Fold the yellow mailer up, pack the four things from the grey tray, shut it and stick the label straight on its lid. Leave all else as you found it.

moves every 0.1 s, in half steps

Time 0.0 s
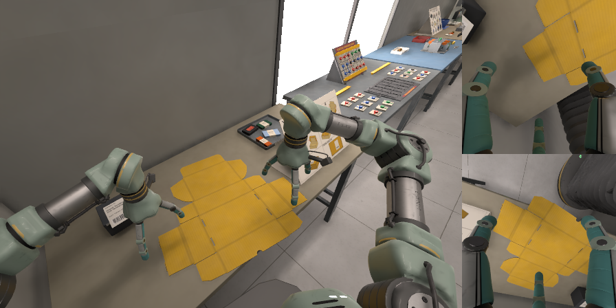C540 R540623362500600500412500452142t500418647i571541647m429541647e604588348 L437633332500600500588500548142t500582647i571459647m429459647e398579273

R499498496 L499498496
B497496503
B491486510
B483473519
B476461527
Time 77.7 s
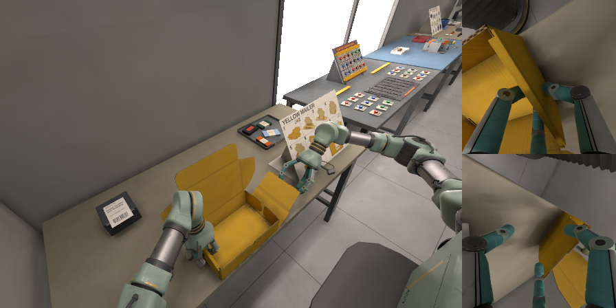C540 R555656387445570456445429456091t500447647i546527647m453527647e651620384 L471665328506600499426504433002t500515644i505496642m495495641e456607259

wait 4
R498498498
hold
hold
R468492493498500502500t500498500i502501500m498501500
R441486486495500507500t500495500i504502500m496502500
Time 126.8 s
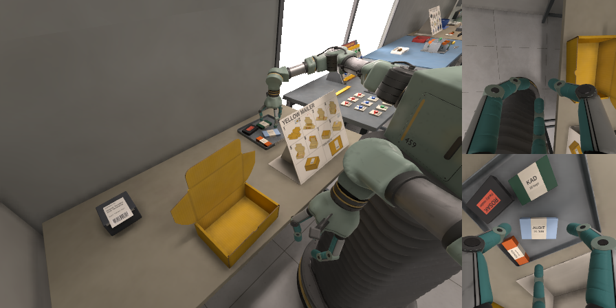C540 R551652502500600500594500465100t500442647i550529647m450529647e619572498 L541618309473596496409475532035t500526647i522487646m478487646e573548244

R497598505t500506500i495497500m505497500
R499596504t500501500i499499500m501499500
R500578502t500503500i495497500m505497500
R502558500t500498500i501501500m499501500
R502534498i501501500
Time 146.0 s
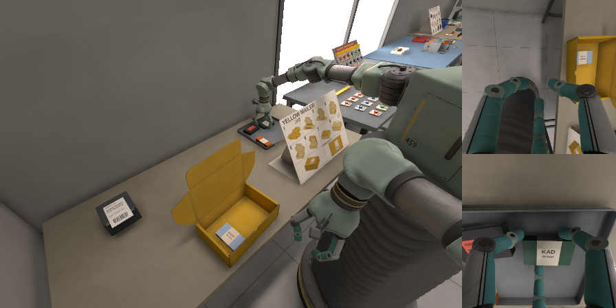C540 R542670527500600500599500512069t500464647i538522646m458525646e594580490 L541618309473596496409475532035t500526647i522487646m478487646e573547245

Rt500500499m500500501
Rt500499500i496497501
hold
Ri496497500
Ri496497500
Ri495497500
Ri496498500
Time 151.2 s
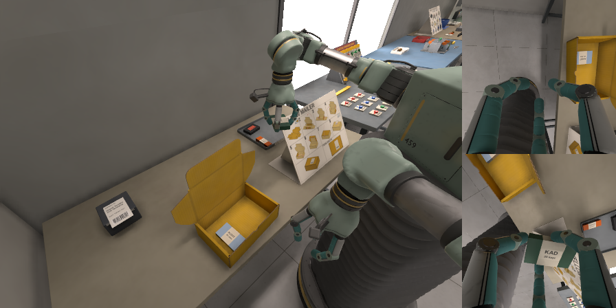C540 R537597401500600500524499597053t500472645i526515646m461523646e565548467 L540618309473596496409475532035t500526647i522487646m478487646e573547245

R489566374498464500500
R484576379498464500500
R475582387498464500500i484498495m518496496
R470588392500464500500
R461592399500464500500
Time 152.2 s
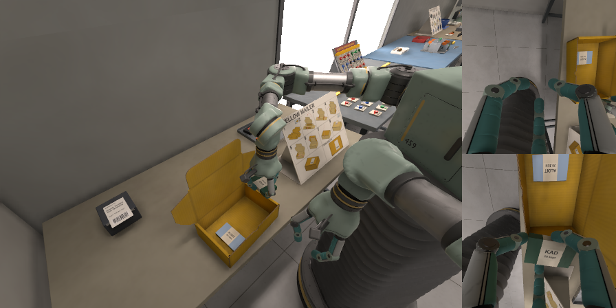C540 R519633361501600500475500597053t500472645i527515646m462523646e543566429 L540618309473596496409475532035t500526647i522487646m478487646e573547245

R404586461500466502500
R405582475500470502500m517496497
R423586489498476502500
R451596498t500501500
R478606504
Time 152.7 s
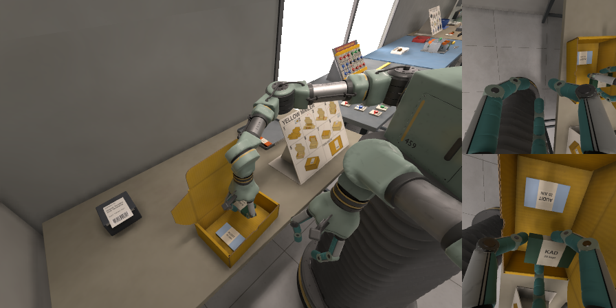C540 R504651356501600500459500591053t500472645i527515646m462523646e541576416 L540618309473596496409475532035t500526647i522487646m478487646e573547245

R492614503
R501604504m518496497
R502584502
R502554502500500500500i492499498m509498499
R502528502t500499500i499500500m500499500
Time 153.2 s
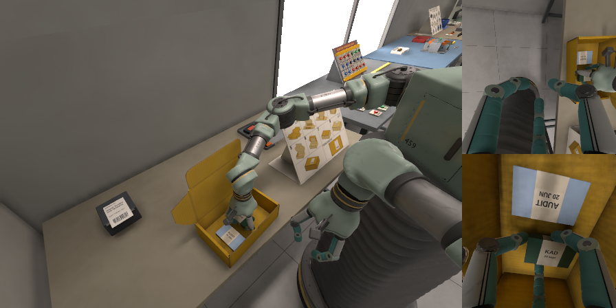C540 R503669357500600500458500591054t500472645i527515646m461523646e542588412 L540618309473596496409475532035t500526647i522487646m478487646e573547245

Rt500498500i501501500m499501500
Rt500497500i502502500m498502500
Rt500496500i503502500m498502500
Rt500488501i510506500m494504500
Rt500483501i514509500m490506500
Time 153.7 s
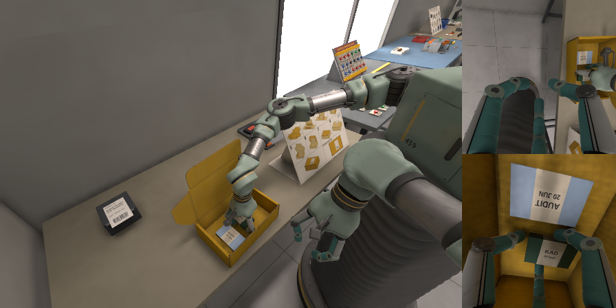C540 R503670357500600500458500591068t500463646i534519646m456526646e542589412 L540618309473596496409475532035t500526647i522487646m478487646e573547245

Rt500485501i512507500m493504500
Ri509506500m498501500
Rt500496500i506504500m503498500
Ri502501500m505497500
Ri499500500m505497500
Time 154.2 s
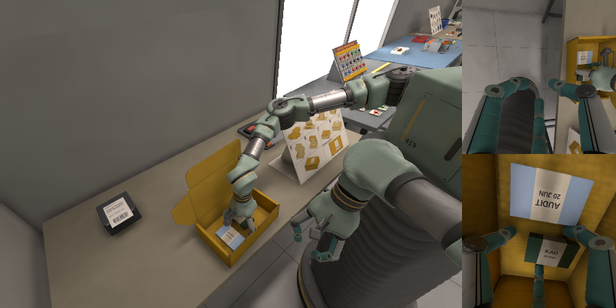C540 R503670357500600500458500591087t500451646i545526646m454527646e542589412 L540618309473596496409475532035t500526647i522487646m478487646e573547245

Ri499499500m503498500
Ri499499500
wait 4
R503498504
R503498506
hold
R503498504
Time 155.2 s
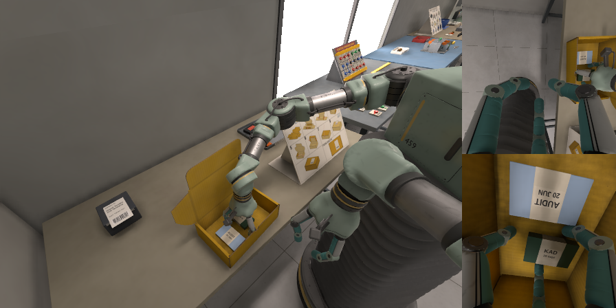C540 R503670357500600500458500591084t500450646i544525646m456525646e542589412 L540618309473596496409475532035t500526647i522487646m478487646e573547245

hold
Ri499500500
hold
R502482502
R502438502
R505396503e491442518
R511366504e490422524
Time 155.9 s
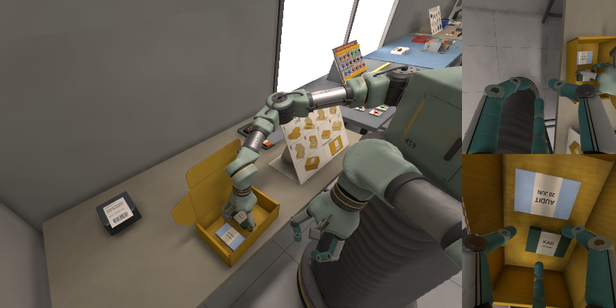C540 R503661357500600500458500591084t500450646i543525646m456525646e541585414 L540618309473596496409475532035t500526647i522487646m478487646e573547245

R528364511t500498500i501501500m499501500e494422536
R548370520e500424551
R568382531
R584390541
R591396550i501500500
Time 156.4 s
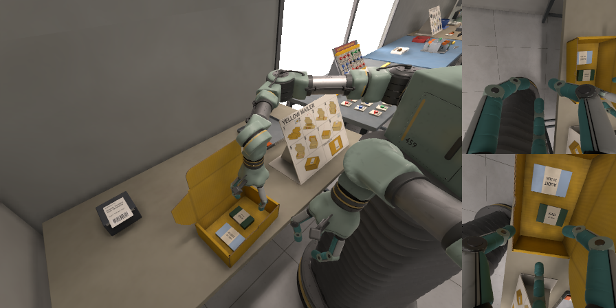C540 R514637362500600499458500591086t500449646i544526646m456526646e542570425 L540618309473596496409475532035t500526647i522487646m478487646e573547245

R591398560
R583398569
R570400581
R556406594
R539416609
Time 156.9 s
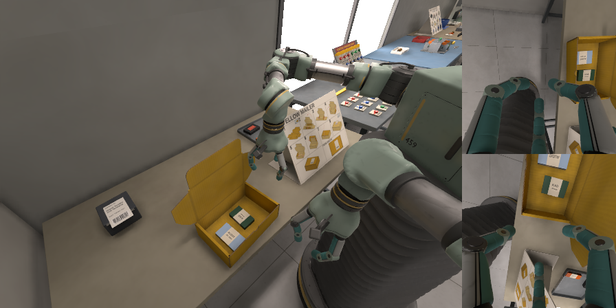C540 R528617378500600499458500591087t500449646i544525646m456526646e548557443 L541618309473596496409475532035t500526647i522487646m478487646e573547245

R520430622
R504446633
R493464639
R485482642
R479496643
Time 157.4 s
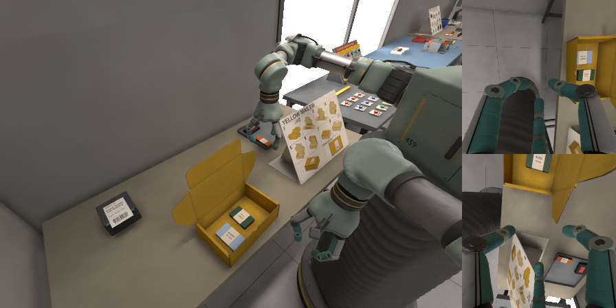C540 R527609404500600499458501591087t500449646i545525646m456526646e562551464 L540618309473596496409475532035t500526647i522487646m478487646e573547245

R477508644
R475516644502502500500
R475524642502504502500
R477532642502508502500
R479538639502512502500
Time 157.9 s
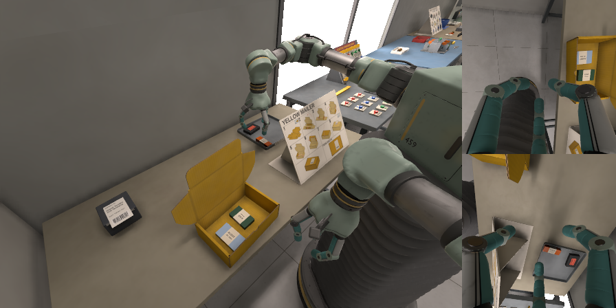C540 R522613433500600499461501592087t500449646i545525646m456526646e575554478 L540618309473596496409475532035t500526647i522487646m478487646e573547245

R481542639502514500500
R484546636502518500500
R488550636500524500500
R492554633500530502500
R496558633500534502500
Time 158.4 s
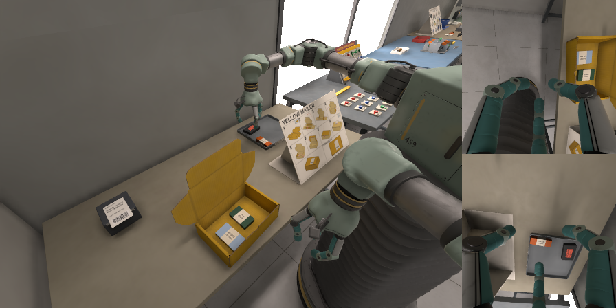C540 R518624460500600499475501597087t500449646i545525646m456526646e584560485 L540618310473596496409475532035t500526647i522487646m478487646e573547245

R500560632502536502500
R506562631502536500500
R512562630502538500500
R518564629502538500500
R525566626502538502500
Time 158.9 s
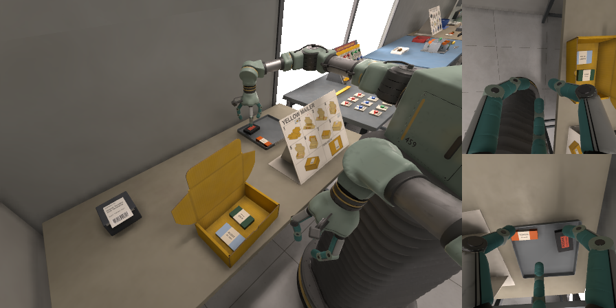C540 R519636484501600499498501600087t500449646i545525646m456526646e589566488 L540618310473596496409475532035t500526647i522487646m478487646e573547245

R529568625500538502500
R533568624500538502500
R529560611500532502500
R520538574502522502500
hold
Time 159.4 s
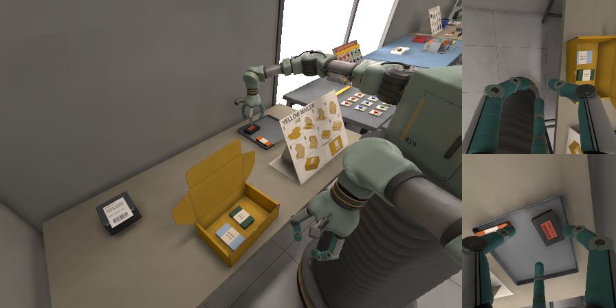C540 R524649508500600499522501597087t500449646i545525646m456526646e590572489 L540618310473596496409475532035t500526647i522487646m478487646e573547245

R506502509
hold
hold
hold
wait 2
R503496493
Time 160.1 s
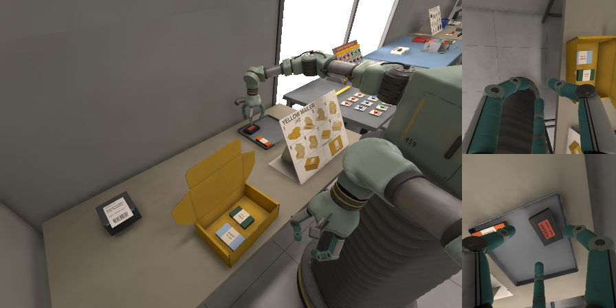C540 R524650509500600500523500597087t500449646i545525646m456526646e590572489 L540618310473596496409475532035t500526647i522487646m478487646e573547245

hold
hold
hold
hold
R507534507500502498500
R513570516500504498500
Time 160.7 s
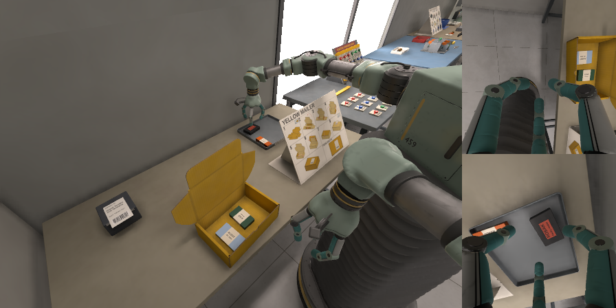C540 R524650509500600500523500597087t500449646i545525646m456526646e590573489 L540618310473596496409475532035t500526647i522487646m478487646e573547245

R515594516500506498500
R512590512
R507574505
R504556501
R504534499
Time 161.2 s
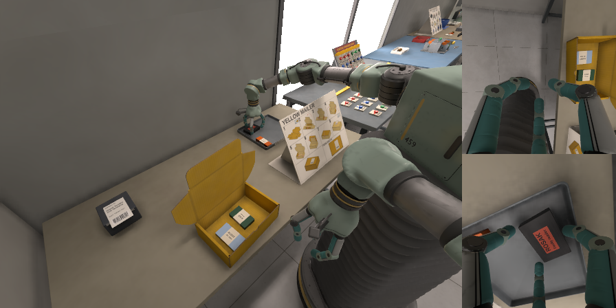C540 R526666511501600499526500597087t500449646i545525646m456526646e586581486 L540618310473596496409476532035t500526647i522487646m478487646e573547245

hold
hold
Rt500504500i496498500m504498500
Rt500505500m504497500
Rt500505500i495498500m504497500
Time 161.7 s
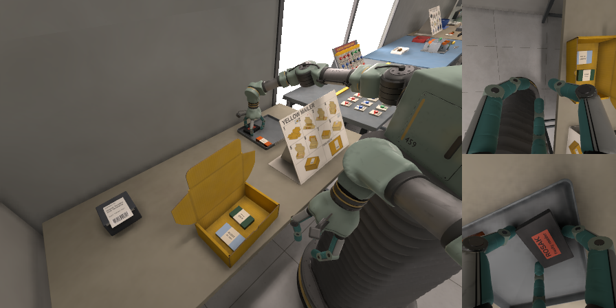C540 R526670512501600500526500597082t500451646i543525646m458525646e585582485 L540618310473596496409475532035t500526647i522487646m478487646e573547245

Rt500505500i496498500m504497500
Rt500505500i499500500m504498500
Rt500499500m504498500
Rm505498500
Rt500498500i500499500
Rm505498500
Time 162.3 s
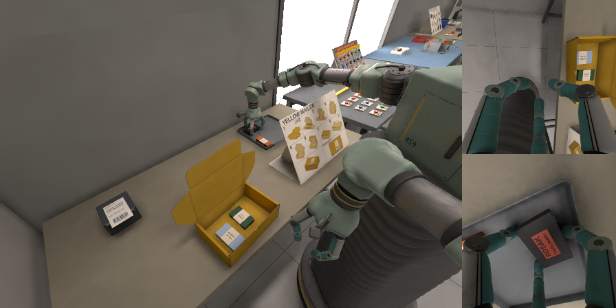C540 R526670512501600500526500597078t500453646i543525647m462522647e585582485 L540618310473596496409475532035t500526647i522487646m478487646e573547245

Rt500501500i498499500m502500500
Rt500506500i492496500m507497499
Rt500510498i486493498m512494497
Rt500512498i484491497m515492496
hold
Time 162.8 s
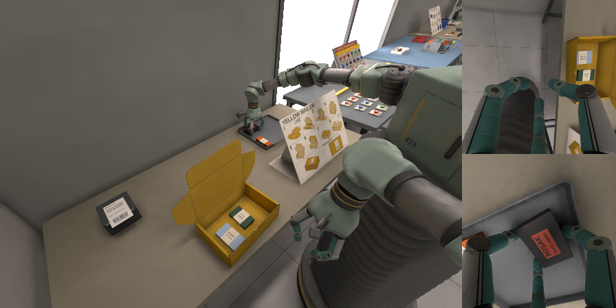C540 R526670512501600500526500597069t500459646i542524646m466516646e585582485 L540618310473596496409475532035t500526647i522487646m478487646e573547245

Rt500507499
Rm511498498
hold
Rm511499498
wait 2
R504464497m512499498
R501430496m512500498
R501392496
R503370491500498500500
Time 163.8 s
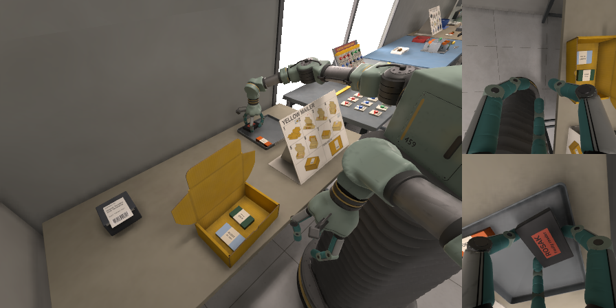C540 R526662511501600500526500597068t500460646i543523646m467516646e588578487 L540618310473596496409476532035t500526647i522487646m478487646e573547245

R504364475500494500500i484492498
R503368455500488500500
R500380429500482500500
R499390409500476500500i482492497
R498396393500472500500
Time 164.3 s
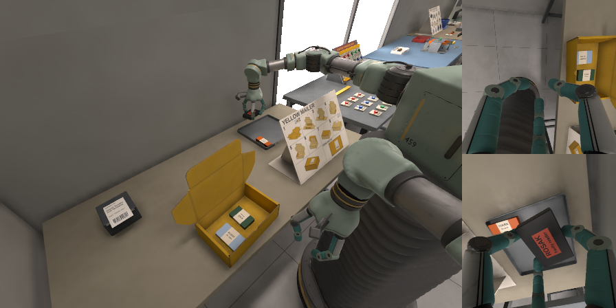C540 R526640504500600500519500598068t500460646i543524647m467517646e595568491 L540618310473596496409475532035t500526647i522487646m478487646e573547245

R499400387500470500500
R501404382500470500500i483492497
R502408380500470500500
R504414376500470500500m512500497e478466488
R507418373500468500500e473462484
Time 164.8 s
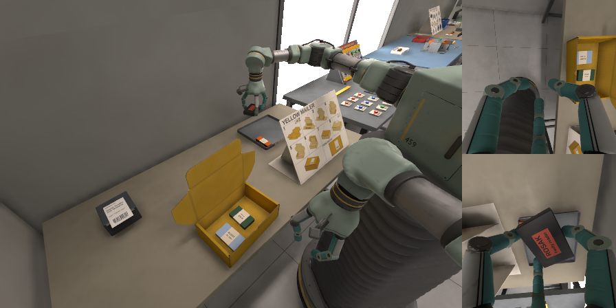C540 R525619479500600500497500600068t500460646i543524647m467517646e595563491 L540618310473596496409476532035t500526647i522487646m478487646e573547245

R509424371500468500500
R512428368500468500500
R512434364500468498500
R513442362500468498500
R513450358500468498500
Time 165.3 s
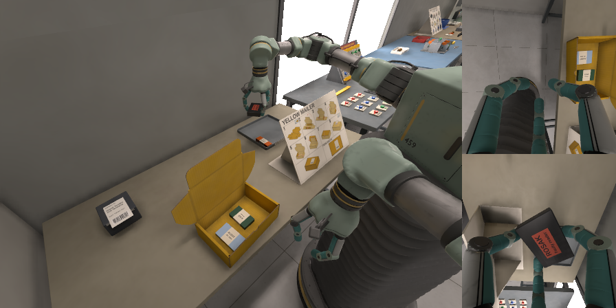C540 R527606453500600500475500597068t500460646i543524647m467517646e588556487 L540618310473596496409475532035t500526647i522487646m478487646e573547245

R512460356498468500500
R514468354498468500500
R514478354498468500500
R512488352500468500500
R510498352500468500500
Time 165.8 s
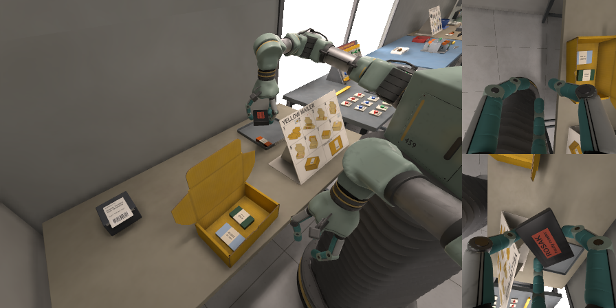C540 R529600425500600500454500589068t500460646i543524647m467517646e575550477 L540618310473596496409475532035t500526647i522487646m478487646e573547245

R508508353500468500500i483493497
R506518353498468500500
R500528356498468500500t500504499
R497538359498468500500m512500498
R491548362498468500500
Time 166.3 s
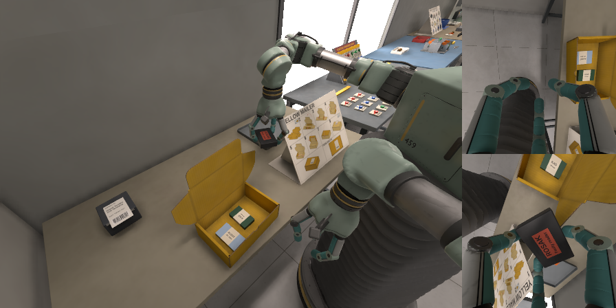C540 R529605396500600501435500576068t500460646i543524647m467517646e559550459 L540618309473596496409475532035t500526647i522487646m478487646e573547245

R484556367498468500500
R477564372498466500500
R468572380500466500500
R459578387500468502500
R448582395500468502500m512500497
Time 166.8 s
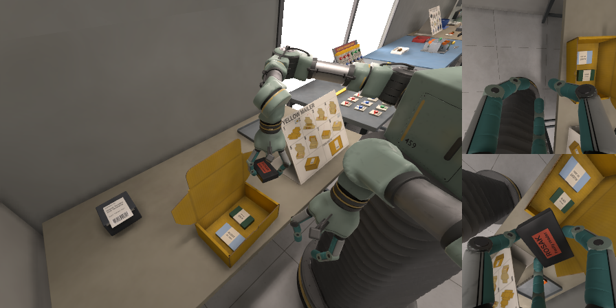C540 R524618370501600501420500560068t500460646i543524647m467517646e546556437 L540618309473596496409475532035t500526647i522487646m478487646e573547245

R437584405498468502500
R425582415498468500500
R413580427498468500500
R401576440498470502500
R395572453498470502500
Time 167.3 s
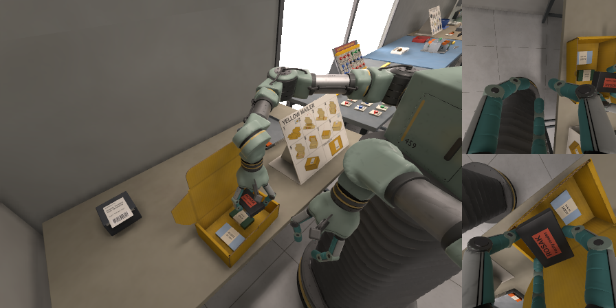C540 R508635353501600500409501541068t500460646i543524647m467517646e540566415 L540618309473596496409475532035t500526647i522487646m478487646e573547245

R397572465500472502500m511501498
R415578476500478502500
R437588486500484502500
R465600496
R484606503t500505499i484491497m510495497
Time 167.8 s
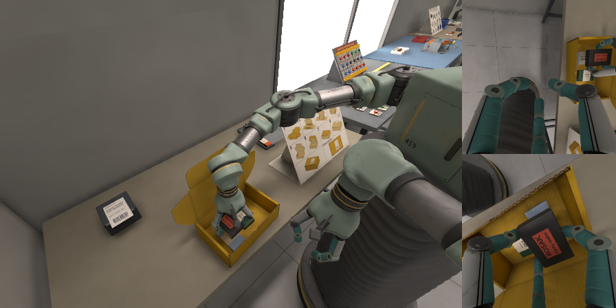C540 R492652347501600501404501527068t500460646i543524647m467518646e541578395 L540618309473596496409475532035t500526647i522487646m478487646e573547245

R499594504
R503572504
R505540503t500501500i489494499m505501499
R503518504t500492501i497499500m494507501
Rt500487501i503503500m487511501
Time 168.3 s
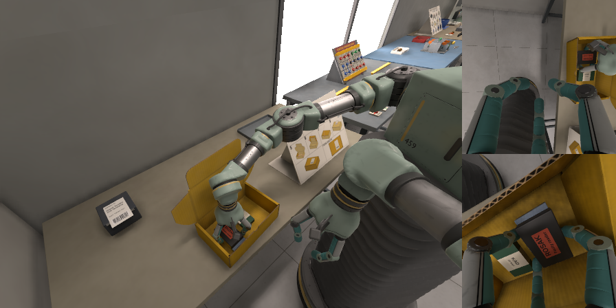C540 R491667347501600501404501527070t500459646i543524646m466516646e543587391 L540618309473596496409475532035t500526647i522487646m478487646e573547245

Rt500486500i504503500m487512501
Rt500490500i505503500m488510500
Rt500497500i503502500m495504500
Rm499500500
hold
hold
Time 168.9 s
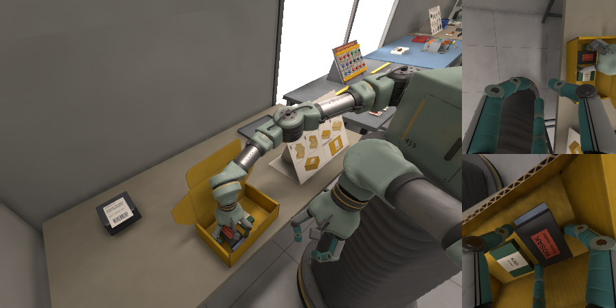C540 R491667347501600501404500527093t500446647i547527647m453527647e543587391 L540618309473596496409475532035t500526647i522487646m478487646e573547245

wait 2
R505496505
R505496507
hold
R505496505
hold
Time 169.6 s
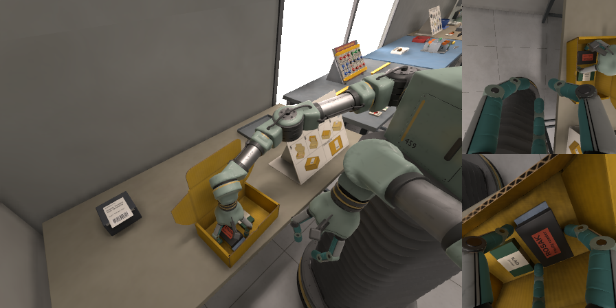C540 R491667348501600501404500527093t500446647i547527646m453527647e543587391 L540618309473596496409475532035t500526647i522487646m478487646e573547245

hold
R505452503
R507408505t500501500i499499500m501500500
R514376510498502502500
R528372520498506500500t500503500i497498500m503498500e484424561
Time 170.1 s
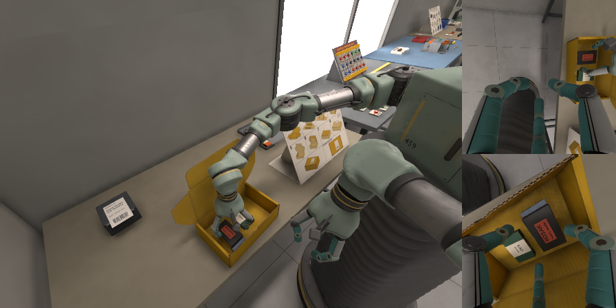C540 R492654348500600500404500527092t500446647i547527646m453527647e541580396 L540618309473596496409475532035t500526647i522487646m478487646e573547245

R551384536500514500500t500503500i496498500m504498500
R569396551500520500500t500503500m503498500
R586408563500524500500t500502500i497498500m503498500
R593414572500526498500t500506499i492495499m508496499
R594418578500528498500t500505500i496498500m504498500
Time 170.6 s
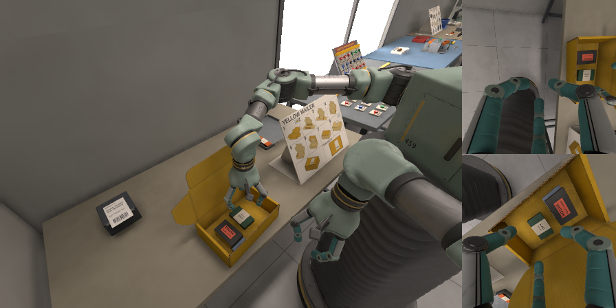C540 R506634359499600500409499540077t500452646i540523646m460523646e541566417 L540618309473596496409475532035t500526647i522487646m478487646e573547245

R593420582500530498500t500503500i496498500m504498500
R588420587500530498500t500507499i492496499m508495499
R580422592500530498500t500501500i500500501m500499500
R573424599500528498500t500504500i496497500m504497500
R564426605500528498500t500501501i501500501m499501501e550468605
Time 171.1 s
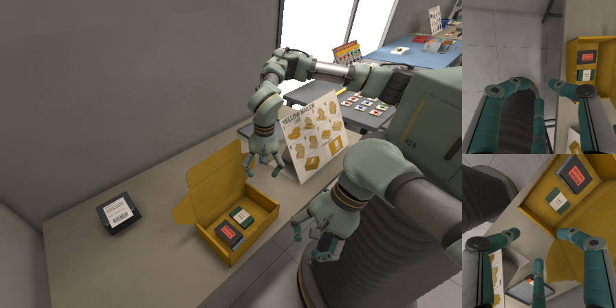C540 R522619377500600500419500558067t500457646i535520647m464520646e547556440 L540618309473596496409475532035t500526647i522487646m478487646e573547245

R553432613502528498500t500504500i495497499m505497500e556474604
R543440621502530498500t500501500i501501500m499501500
R529454627502530500500
R516466633500528500500
R505484637500528500500
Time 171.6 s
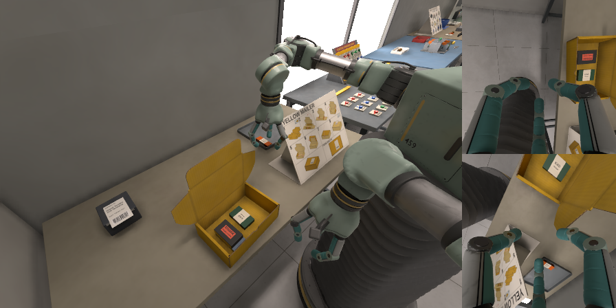C540 R528610399500600500430500572066t500459646i535520646m464520646e560552462 L540618309473596496409475532035t500526647i522487646m478487646e573547245

R497500638500528498500
R491518637502528498500
R486532636502528500500
R488544632502528500500
R491554627502528500500
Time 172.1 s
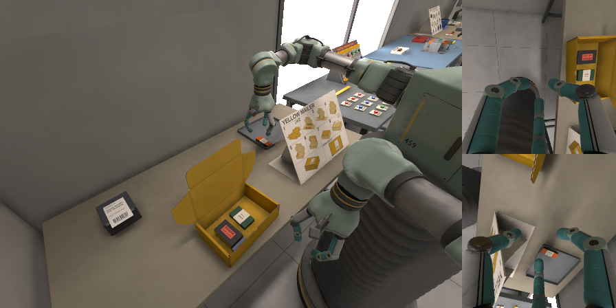C540 R525614429501600500447501585067t500459646i536521646m464521646e574556477 L540618309473596496409475532035t500526647i522487646m478487646e573547245

R496562624502528500500
R502568621500528500500
R510572620500528502500
R519576616500528502500
R529576613502528502500
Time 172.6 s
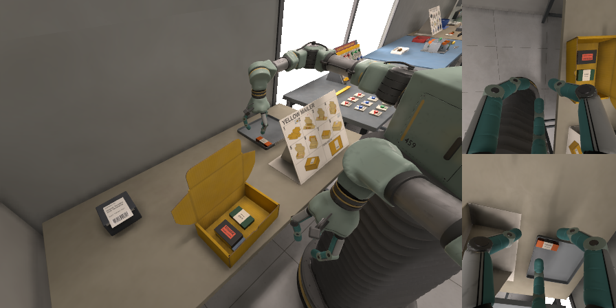C540 R526629453500600499465501593067t500459646i536521646m464521646e586564487 L540618310473596496409475532035t500526647i522487646m478487646e573547245

R537576611502528500500
R544574608502528500500
R552574607500528500500
R558572606500528502500
R559568600500528502500
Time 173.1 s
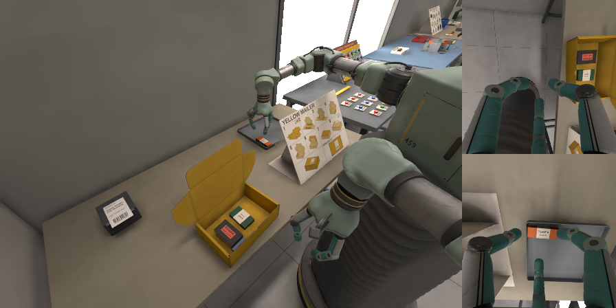C540 R535644475500600499483501599067t500459646i536521646m464521646e600570493 L540618310473596496409475532035t500526647i522487646m478487646e573548245

R544548572
R527526538502512500500
R510506512
hold
hold
